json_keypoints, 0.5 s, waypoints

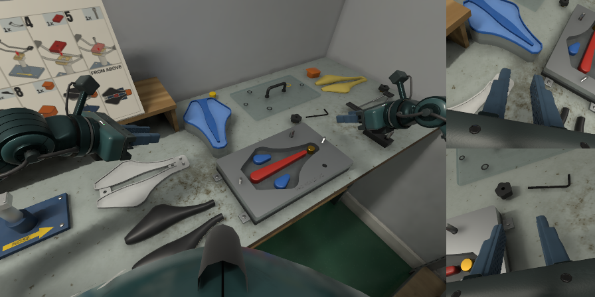R 601 -363 939, 71 34 -62, 42 -91 -1, 38. L 451 163 1009, 62 -53 -57, -65 -76 1, 25. Base. Head 0 47. Camera 109 0 1331, 68 0 -73, 0 -100 0
{"right": {"points": [515.6, -402.9, 1014.1, 588.4, -336.5, 939.7, 612.7, -388.7, 939.2]}, "left": {"points": [376.2, 226.7, 1077.8, 436.5, 145.4, 1009.6, 465.7, 179.9, 1009.2]}, "base": [0.0, 0.0, 0.000], "head": [-0.001, 0.820]}

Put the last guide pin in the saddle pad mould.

{"right": {"points": [513.5, -571.7, 979.8, 596.0, -510.7, 911.2, 615.4, -565.0, 910.5]}, "left": {"points": [376.1, 226.5, 1077.8, 436.5, 145.2, 1009.5, 465.7, 179.7, 1009.2]}, "base": [0.0, -0.1, 0.000]}
